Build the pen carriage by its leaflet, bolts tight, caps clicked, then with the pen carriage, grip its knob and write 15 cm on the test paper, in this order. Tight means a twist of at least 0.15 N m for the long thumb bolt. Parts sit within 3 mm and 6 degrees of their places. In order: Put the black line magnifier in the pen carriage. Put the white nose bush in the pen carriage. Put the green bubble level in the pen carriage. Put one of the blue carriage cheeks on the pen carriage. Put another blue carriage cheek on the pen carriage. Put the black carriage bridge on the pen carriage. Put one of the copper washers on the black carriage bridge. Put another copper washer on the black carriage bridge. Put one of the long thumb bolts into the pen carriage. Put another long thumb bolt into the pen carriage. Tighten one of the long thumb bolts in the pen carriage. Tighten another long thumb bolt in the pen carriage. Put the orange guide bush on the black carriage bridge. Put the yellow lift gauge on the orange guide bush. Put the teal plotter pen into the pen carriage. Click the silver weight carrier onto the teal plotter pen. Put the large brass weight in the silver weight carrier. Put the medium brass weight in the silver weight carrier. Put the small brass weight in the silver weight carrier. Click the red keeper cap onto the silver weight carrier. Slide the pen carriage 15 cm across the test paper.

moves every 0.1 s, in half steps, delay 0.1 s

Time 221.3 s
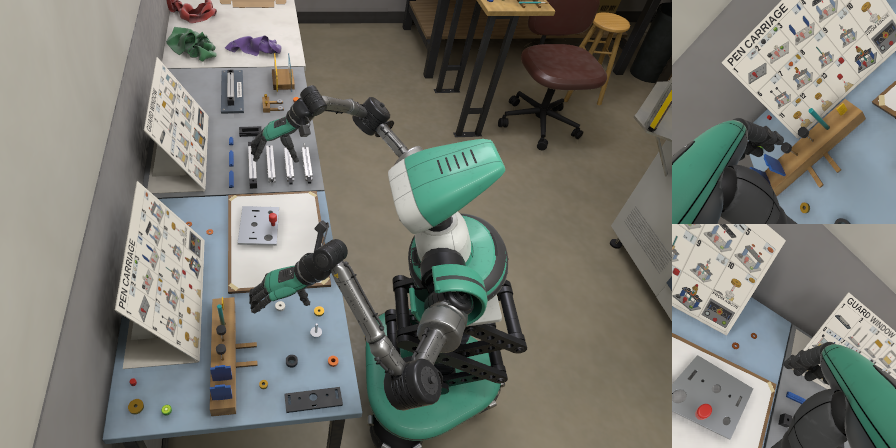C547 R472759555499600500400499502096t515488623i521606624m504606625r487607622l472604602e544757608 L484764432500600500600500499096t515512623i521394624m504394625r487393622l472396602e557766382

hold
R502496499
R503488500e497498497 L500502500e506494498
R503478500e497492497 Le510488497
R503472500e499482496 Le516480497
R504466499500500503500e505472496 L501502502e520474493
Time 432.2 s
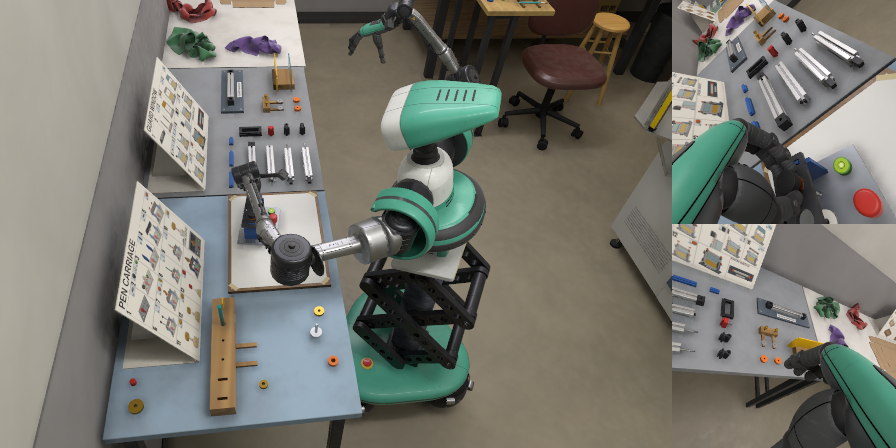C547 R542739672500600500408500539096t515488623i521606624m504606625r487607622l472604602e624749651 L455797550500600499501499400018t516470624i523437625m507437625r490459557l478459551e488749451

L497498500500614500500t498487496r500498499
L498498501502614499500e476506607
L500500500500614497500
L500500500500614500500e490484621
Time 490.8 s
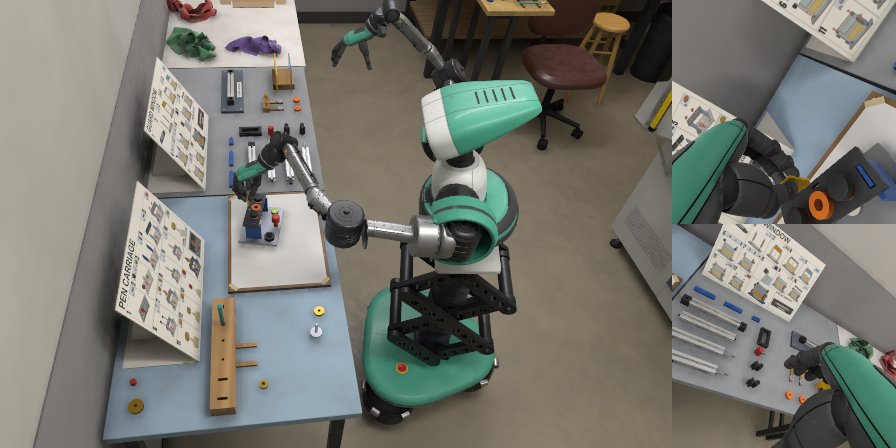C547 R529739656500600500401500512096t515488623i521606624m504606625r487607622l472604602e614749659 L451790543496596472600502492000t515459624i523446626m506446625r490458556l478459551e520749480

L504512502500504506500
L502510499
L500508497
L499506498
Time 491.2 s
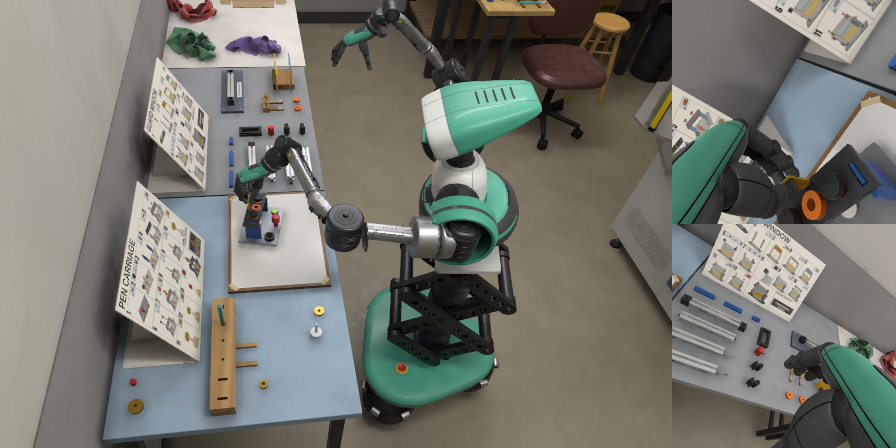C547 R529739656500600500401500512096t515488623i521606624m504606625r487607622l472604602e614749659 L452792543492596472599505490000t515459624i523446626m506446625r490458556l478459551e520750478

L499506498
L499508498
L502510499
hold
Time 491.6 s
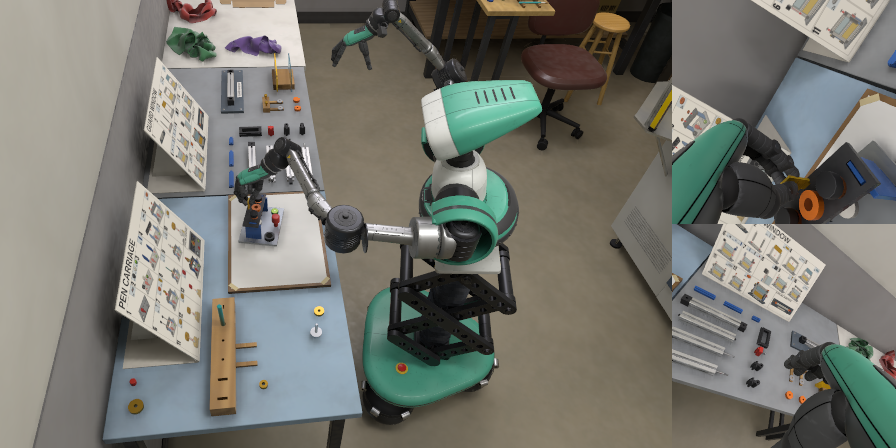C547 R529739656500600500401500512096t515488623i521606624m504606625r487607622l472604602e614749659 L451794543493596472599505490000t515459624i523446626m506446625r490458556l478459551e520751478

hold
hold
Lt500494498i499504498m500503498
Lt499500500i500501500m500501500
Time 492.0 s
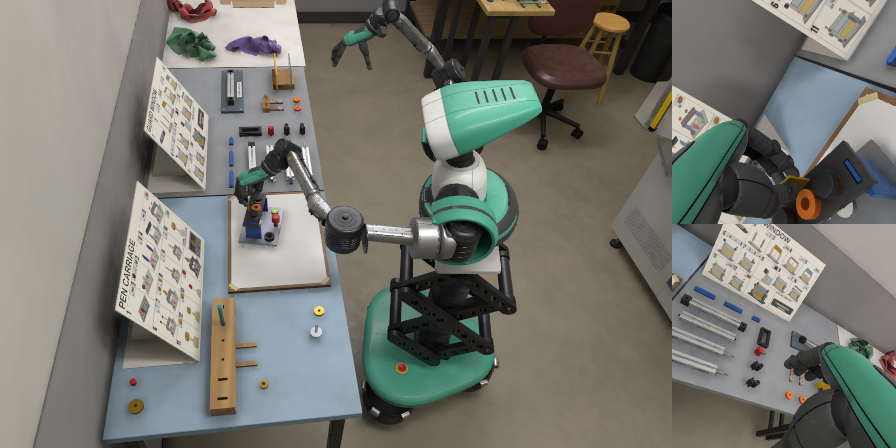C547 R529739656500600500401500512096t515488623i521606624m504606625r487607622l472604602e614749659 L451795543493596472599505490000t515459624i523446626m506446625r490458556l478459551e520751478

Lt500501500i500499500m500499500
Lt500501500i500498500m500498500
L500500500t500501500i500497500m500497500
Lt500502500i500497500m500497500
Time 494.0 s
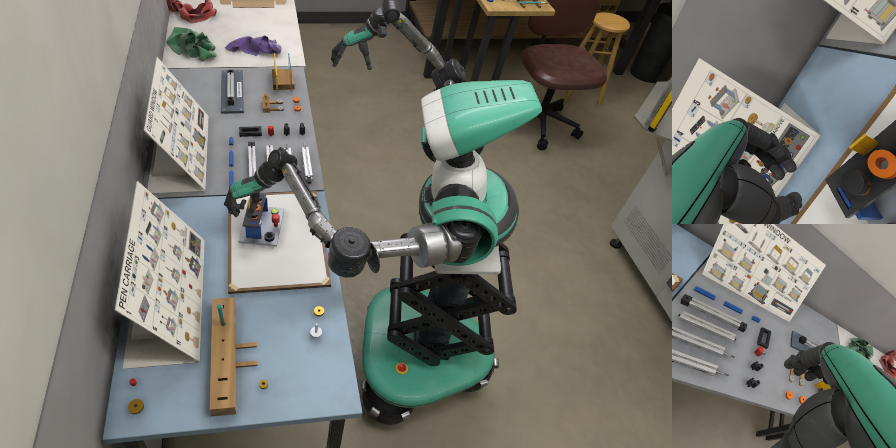C547 R529739656500600500401500512096t515488623i521606624m504606625r487607622l472604602e614749659 L449785520493598479599504488020t514471625i523436626m506436625r490459566l479461559e523748455

L490486386509504495500i500498500m500498500e538506418
L490488383509504498500t500501500e542506423
L490492383509502498500e544506428
L490496383509502495500
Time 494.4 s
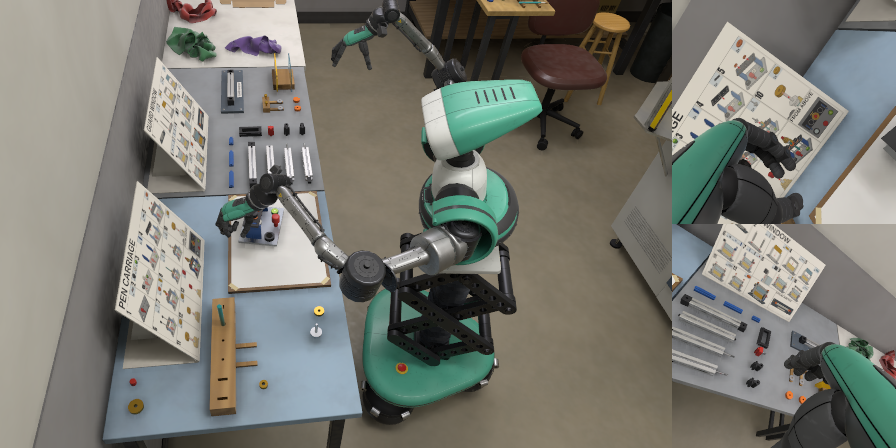C547 R529739656500600500401500512096t515488623i521606624m504606625r487607622l472604602e614749659 L448782497495599485599503486024t515472625i523434626m506434625r490459566l479461559e531749438

L490500383509502495500t500501500
L488500384507504496500
L488504384509504498500
L490506383510502497500
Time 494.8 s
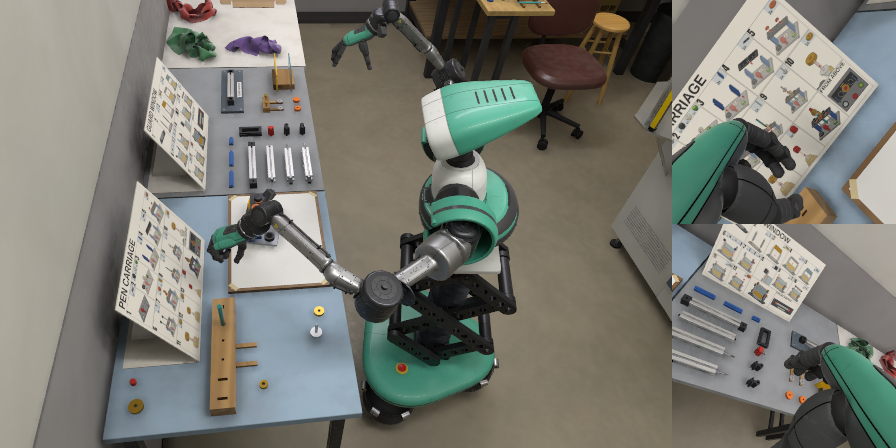C547 R529739656500600500401500512096t515488623i521606624m504606625r487607622l472604602e614749659 L446782474497600491599501484025t515473625i523434626m506433625r490459566l479461559e540751426

L491508387510502497500
L491506400507502496500e524502479
L492508423506502498500e515498487
L494510447
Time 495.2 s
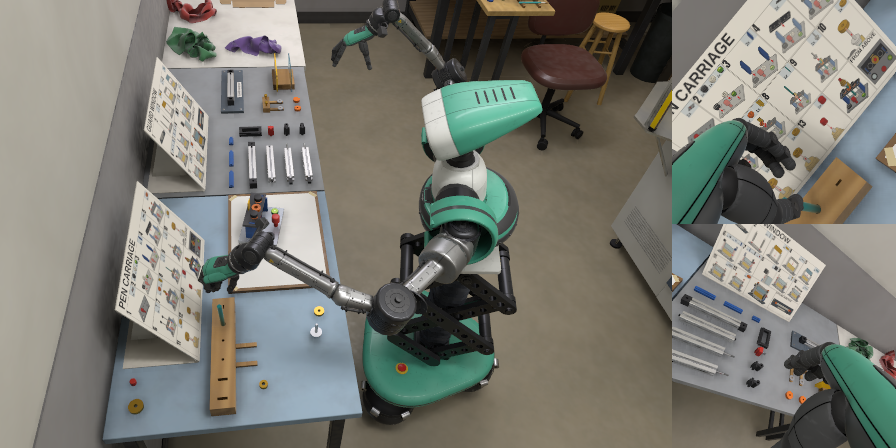C547 R529739656500600500401500512096t515488623i521606624m504606625r487607622l472604602e614749659 L444783452499600498598500482025t515473625i523433626m506433625r490459566l479461559e546752420

L497510471
L499506490500500500500
hold
hold
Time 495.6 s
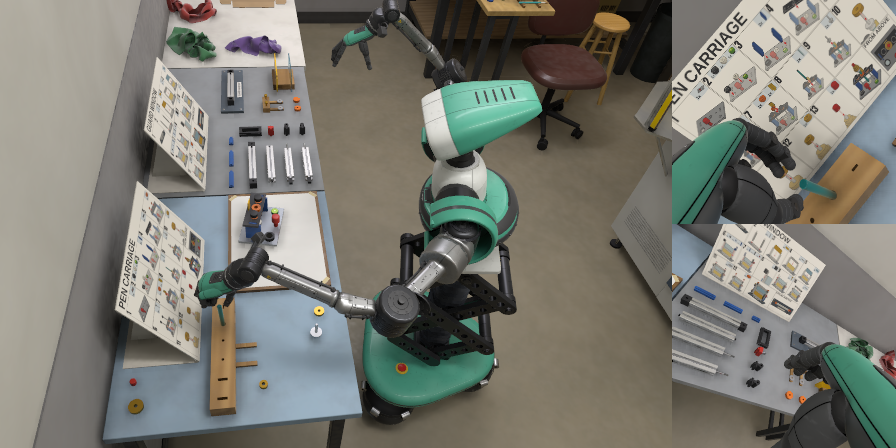C547 R529739656500600500401500512096t515488623i521606624m504606625r487607622l472604602e614749659 L444785445500600500598500481025t515473625i523433626m506433625r490459566l479461559e548752419

hold
L501510502
L501520504
L500530506
L500530506
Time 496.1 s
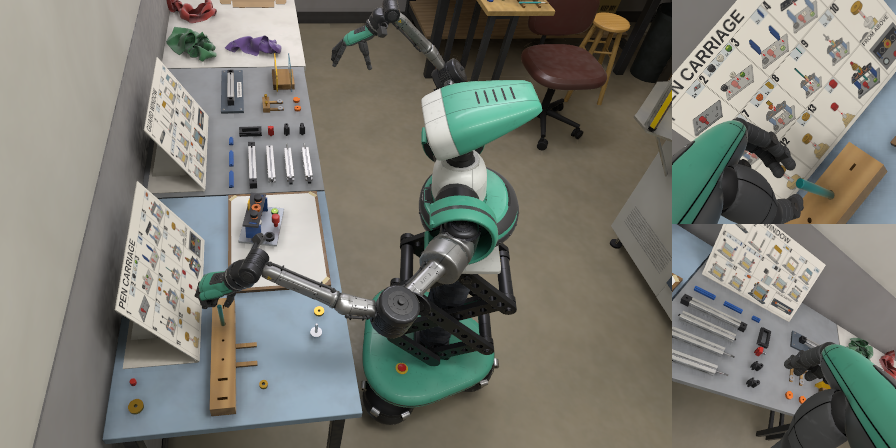C547 R529739656500600500401500512096t515488623i521606624m504606625r487607622l472604602e614749659 L444788445500600500598500481025t515473625i523433626m506433625r490459566l479461559e548753419

L500528503
L503524500
L502514499
hold
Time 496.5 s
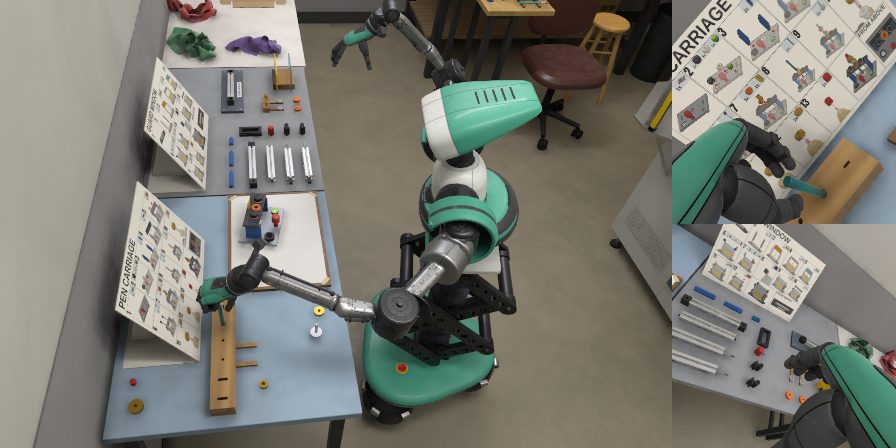C547 R529739656500600500401500512096t515488623i521606624m504606625r487607622l472604602e614749659 L444793446500600500598500481025t515473625i523433626m506433625r490459566l479461559e548755419

hold
Lt500496500i500503500m500503500
Lt500494500i500506500m500505500
Lm500505500
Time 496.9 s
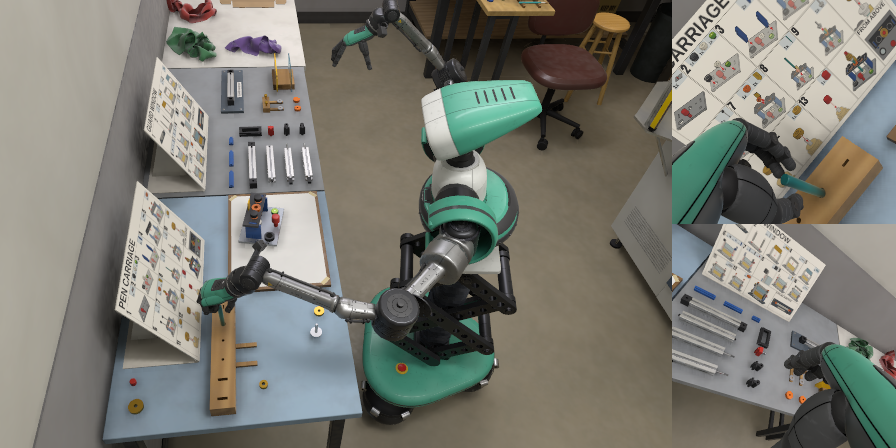C547 R529739656500600500401500512096t515488623i521606624m504606625r487607622l472604602e614749659 L444793446500600500598500481022t515471625i523435626m506435625r490459566l479461559e548755419

Lt500495500i500506500m500505500
Lt500495500i500506500m500505500
Lt500495500i500506500m500505500
Lt500495500i500506500m500505500
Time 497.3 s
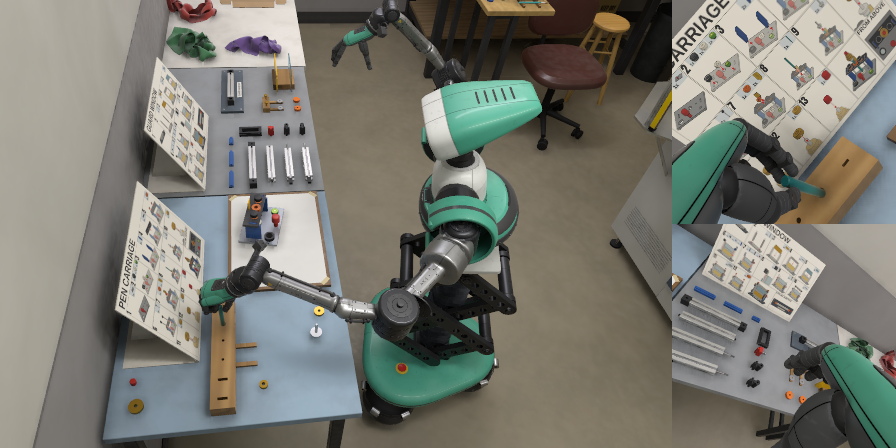C547 R529739656500600500401500512096t515488623i521606624m504606625r487607622l472604602e614749659 L444793446500600500598500481008t515465625i524443626m506441626r490459566l479461559e548755419

Lt500499500i500506500m500503500
Lt500494498i499503499m500502499
Lt501488495i499504497m500504497r500500497l500499498
Lt501484494i498505496m500506496l501500497
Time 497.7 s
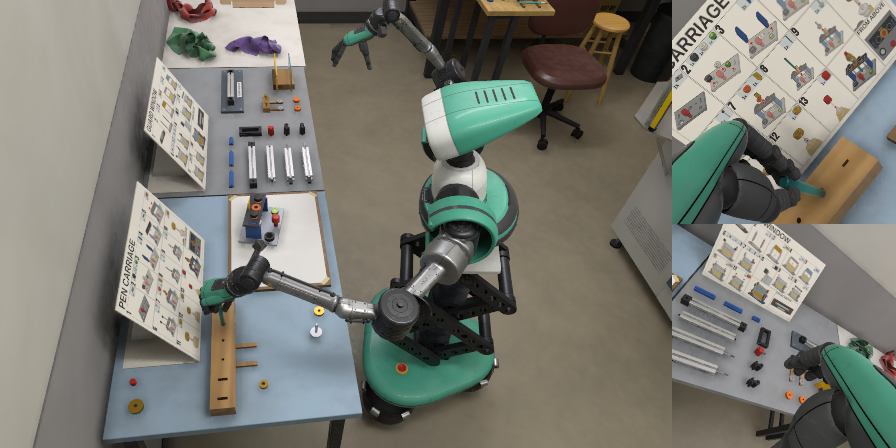C547 R529739656500600500401500512096t515488623i521606624m504606625r487607622l472604602e614749659 L444793446500600500598500481003t515463624i524447627m506443626r490459565l479461559e548755419

Lt501486495m500507496r500500497l501499497
Lt501486495i499506497m500510496r500500497l501499498
Lt501487496i499506498r500500497l501500498
Lr500500497l500500498
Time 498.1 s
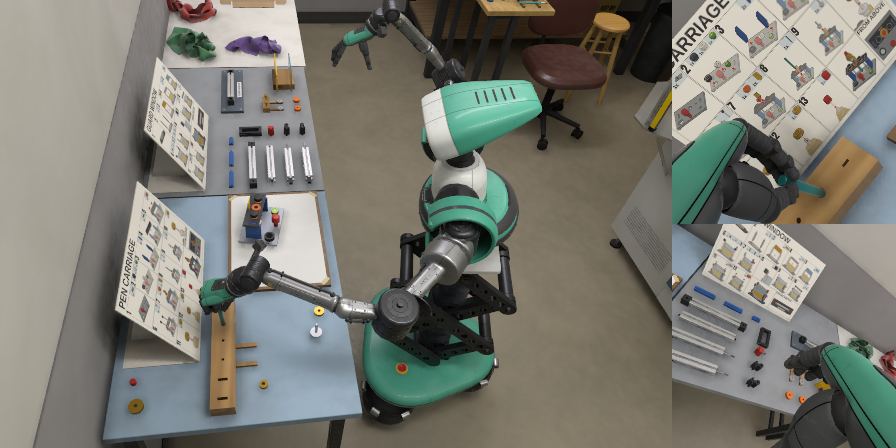C547 R529739656500600500401500512096t515488623i521606624m504606625r487607622l472604602e614749659 L444793446500600500598500481001t516461624i524448625m507443626r490459561l479460555e548755419

hold
L500490500t501486495m499509496r500499497l500500498
L500474500
L500458500m499510496r500499498l500499498
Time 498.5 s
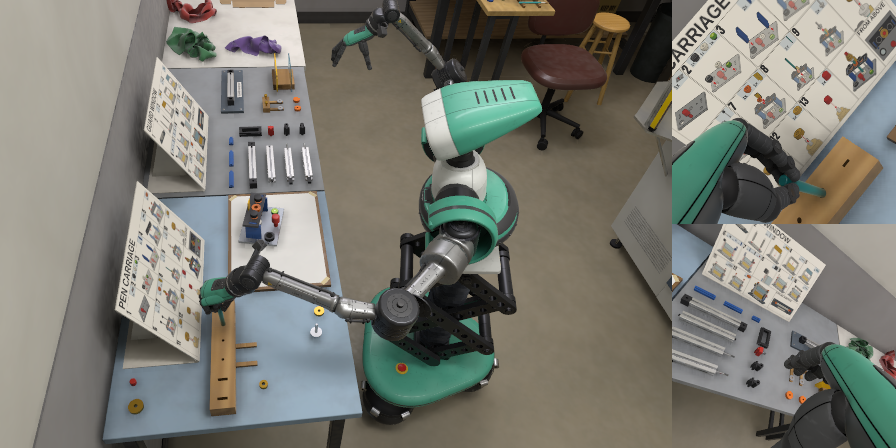C547 R529739656500600500401500512096t515488623i521606624m504606625r487607622l472604602e614749659 L444792446500600500598500481001t516461624i524448625m506443626r490459559l479460553e548755419

L500448500
L502444514i499504499m499510495r499499498
L505450537
L510456568m500510495r499499499l500499499e486482512
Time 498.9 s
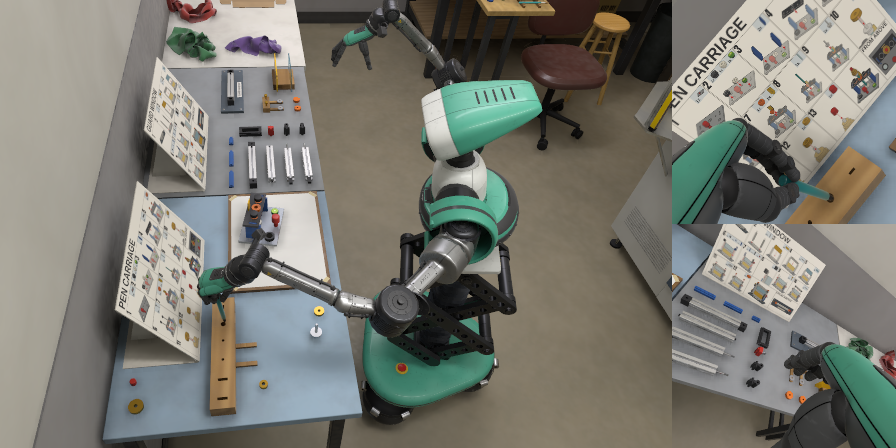C547 R529739656500600500401500512096t515488623i521606624m504606625r487607622l472604602e614749659 L444781449500600500598500481000t516461624i524448625m505443626r490458556l478459552e547752420

L515460592500502500500e482480516
L517460606
L516462612
L518462614
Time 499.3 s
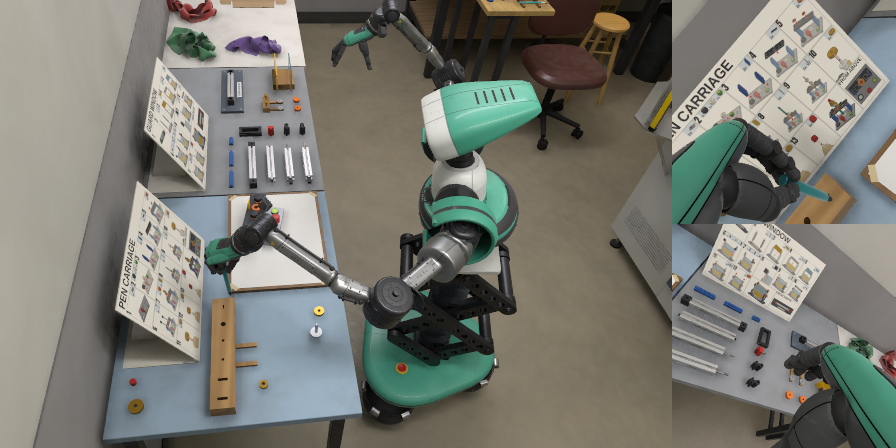C547 R529739656500600500401500512096t515488623i521606624m504606625r487607622l472604602e614749659 L447774466500600500598500480000t516461624i524448625m506443626r489458556l478458551e544749423

L519466612502502499500
L519468612e465480543
L518470614e466478547
L516472615e464480554
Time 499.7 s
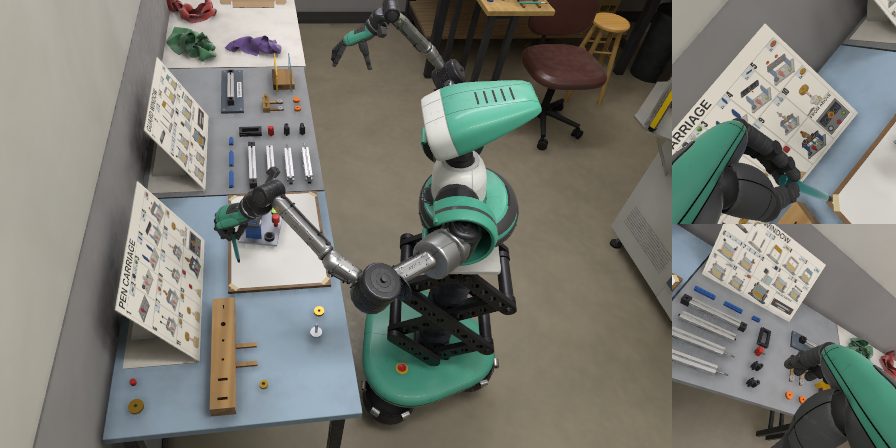C547 R529739656500600500401500512096t515488623i521606624m504606625r487607622l472604602e613749659 L450767491500600500598500480000t516461624i524448625m506443626r489458556l478458551e535745433

L519476615500502500500e465482558
L519482615e465478567
L519484615
L517486616t499487495r500499500
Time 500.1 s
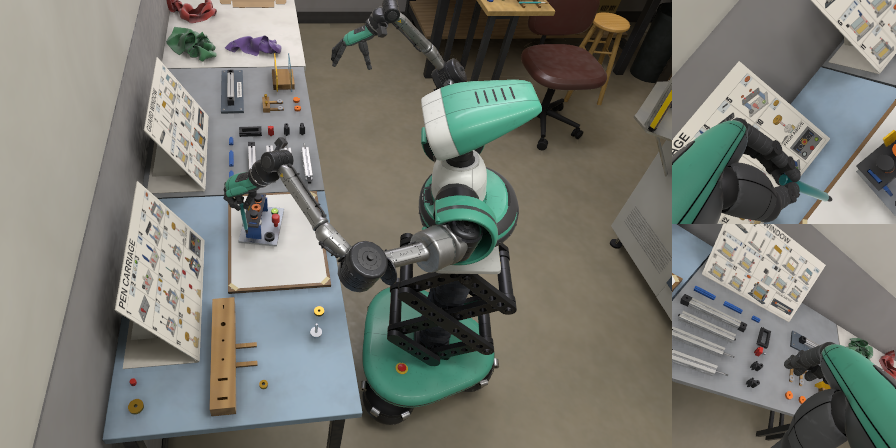C547 R529739656500600500401500512096t515488623i521606624m504606625r487607622l472604602e614749659 L453763511500600500598500479000t516461624i524448625m506443626r489458556l478458551e530742442

L517488616
L517494609
L516504596501502502500e485488565
L514516572
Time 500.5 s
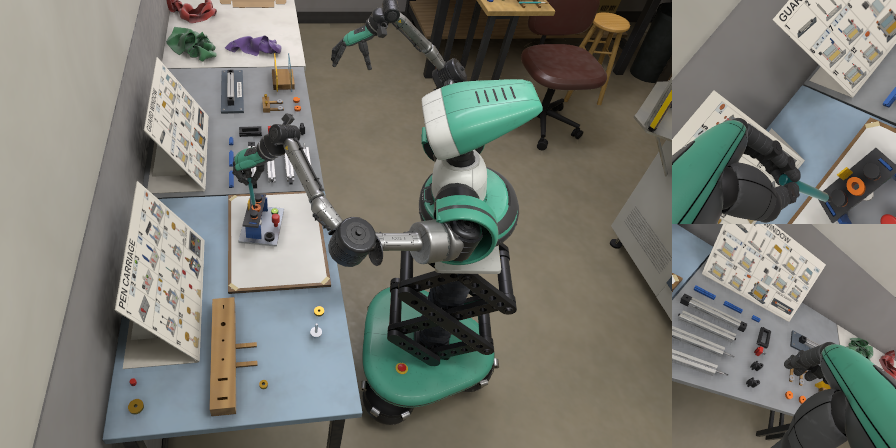C547 R529740656500600500401500512096t515488623i521606624m504606625r487607622l472604602e614749659 L457762536500600500598500479000t516461624i524448625m506443626r490457556l478458551e523739461

L508526540
L502526514500500500500
hold
hold
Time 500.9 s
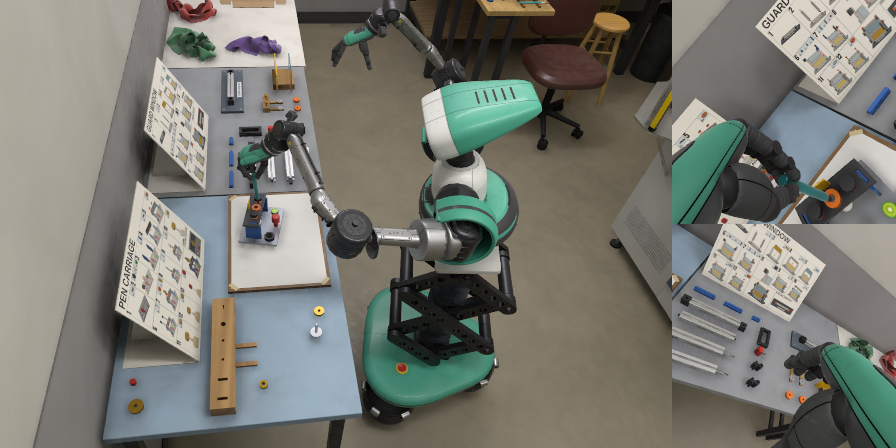C547 R529739656500600500401500512096t515488623i521606624m504606625r487607622l472604602e614749659 L457766542500600500598500478000t516461624i524448625m506443626r490457556l478458551e522740464

hold
hold
L502506499500500506500
L503514500499500508500
L503518500499500508500
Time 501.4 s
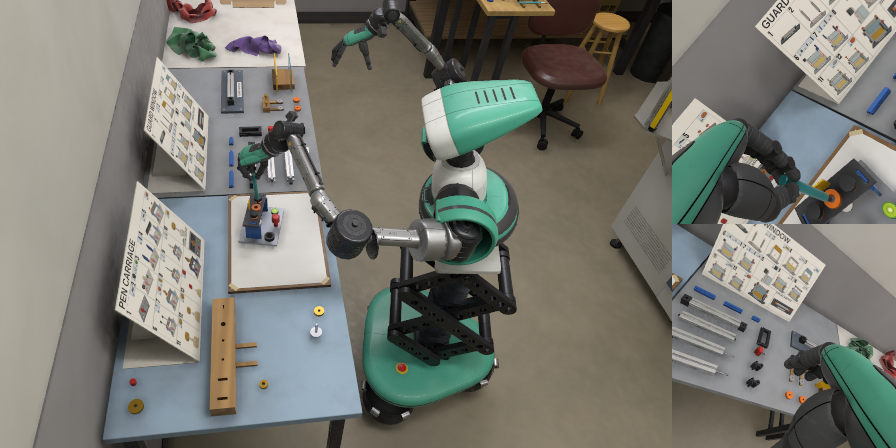C547 R529739656500600500401500512096t515488623i521606624m504606625r487607622l472604602e614749659 L457766542499600500598501478000t516461624i524448625m506443626r490457556l478458551e522740464

L502520499499500508500
L502522499
L500524500
L500522500
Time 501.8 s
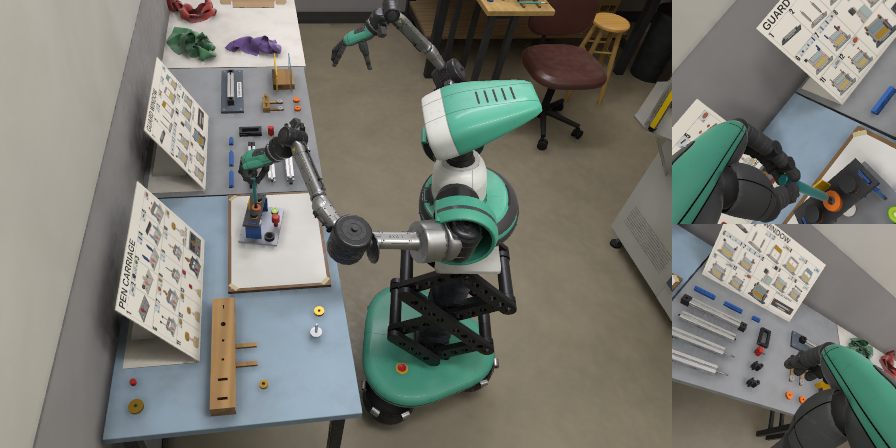C547 R529739656500600500401500512096t515488623i521606624m504606625r487607622l472604602e614749659 L457771542493600499597507478000t516461624i524448625m506443626r490457556l478458551e522743461

L500520500
hold
hold
hold
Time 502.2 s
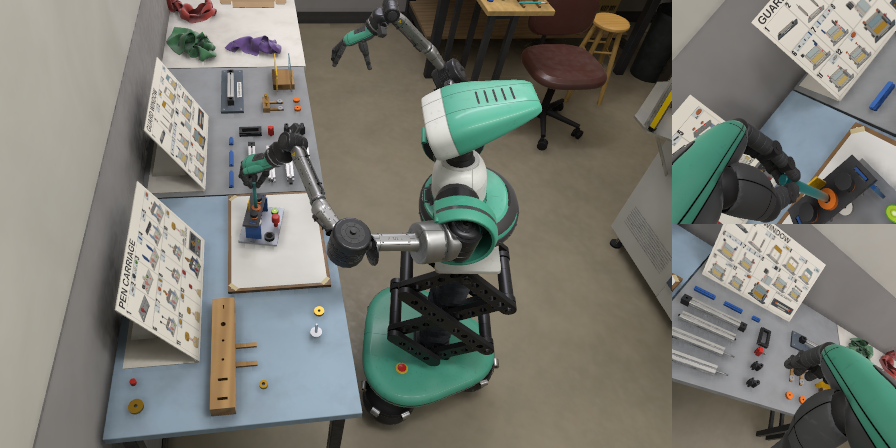C547 R529739656500600500401500512096t515488623i521606624m504606625r487607622l472604602e614749659 L457775542493600499597507478000t516461624i524448625m506443626r490457556l478458551e522744461

L500504500
L500508500
L499508498
L500506497
L500508497
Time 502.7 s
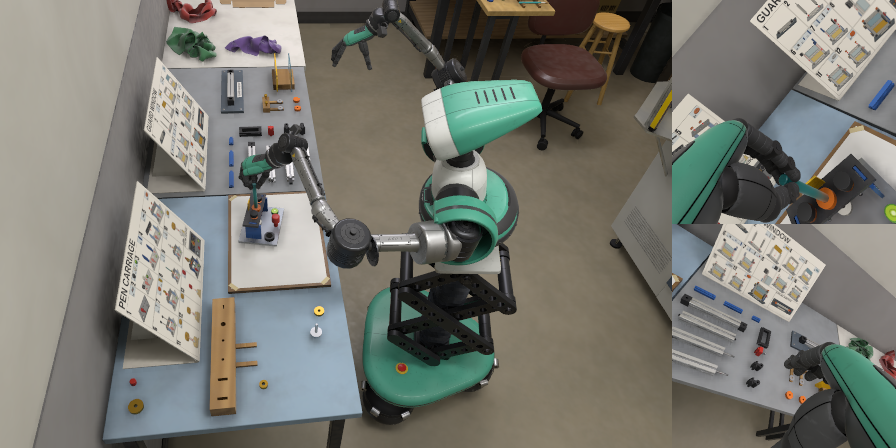C547 R529739656500600500401500512096t515488623i521606624m504606625r487607622l472604602e614749659 L457776542493600499597507478000t516461624i524448625m506443626r490457556l478458551e522744461

L500510500
L500506500t499488496i498503499m499511494
hold
hold
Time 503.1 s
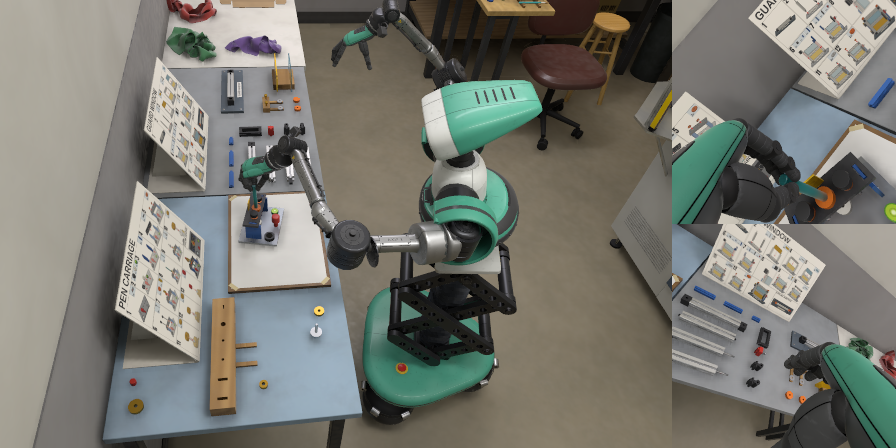C547 R529739656500600500401500512096t515488623i521606624m504606625r487607622l472604602e614749659 L457777541493600499597507478000t516461624i524448625m506443626r490457556l478458551e522745461

hold
hold
L500512500
L500524500
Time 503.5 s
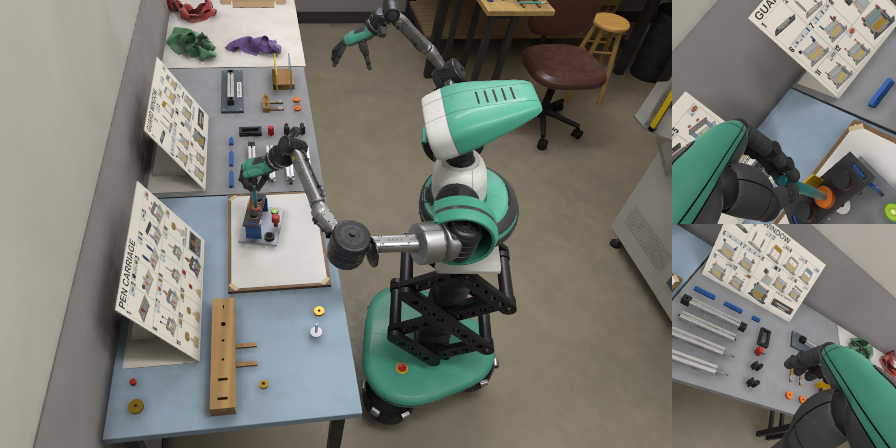C547 R529739656500600500401500512096t515488623i521606624m504606625r487607622l472604602e614749659 L457777541493600499597507478001t516461624i523448625m505443625r490457556l478458551e522745461

L500538500
L500540500e500510494
L502534499
L502524499
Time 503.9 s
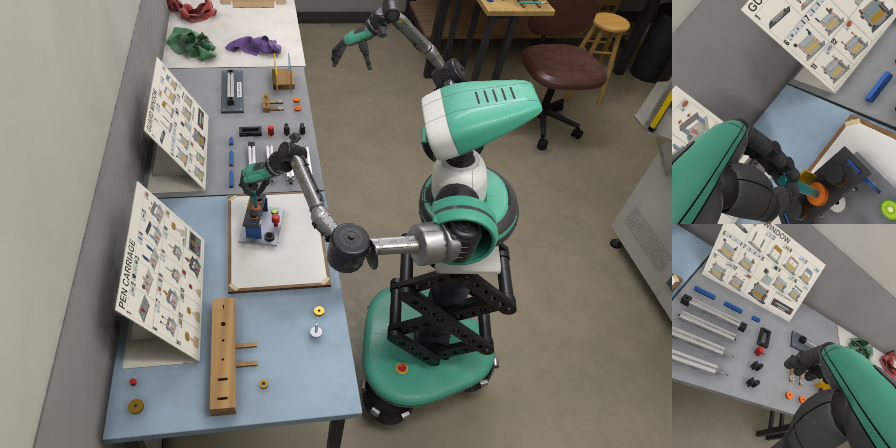C547 R529739656500600500401500512096t515488623i521606624m504606625r487607622l472604602e614749659 L457784542493600499597507478001t516461624i523448625m505443625r490457556l478458551e522748460

L500518500
L500518500
L500518500
L500518497
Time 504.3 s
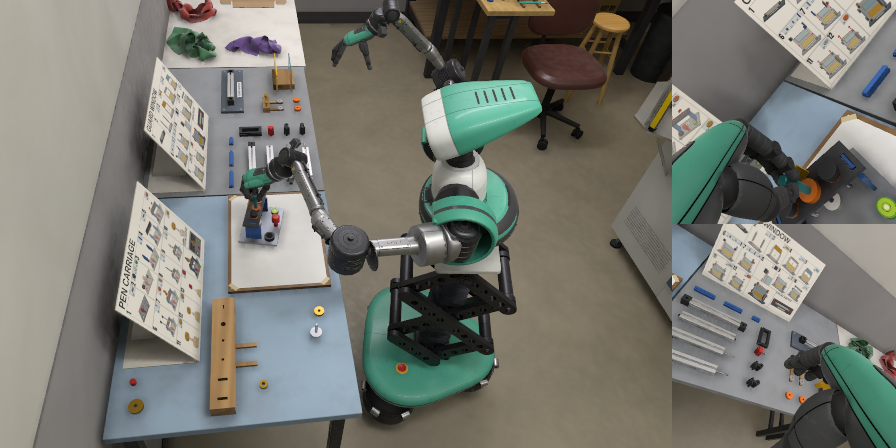C547 R529739656500600500401500512096t515488623i521606624m504606625r487607622l472604602e614749659 L457788542493600499597507478000t516461624i523448625m505443625r490457556l478458551e522749460

L500516497
L500516497
hold
hold
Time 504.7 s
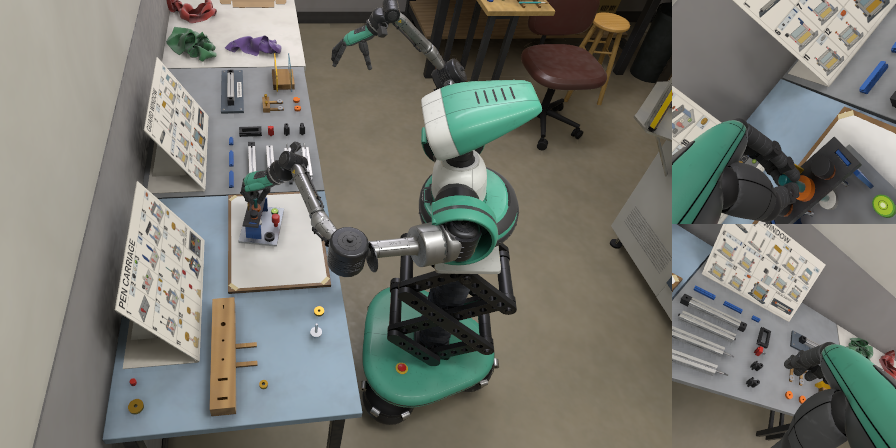C547 R529739657500600500401500512096t515488623i521606624m504606625r487607622l472604602e614749659 L457791542493600499597507478000t516461624i523448625m505443625r490457556l478458551e522751459

Lt498488496
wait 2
L497504497
hold
L496502495
L498502494
hold
L500502494
L502502496
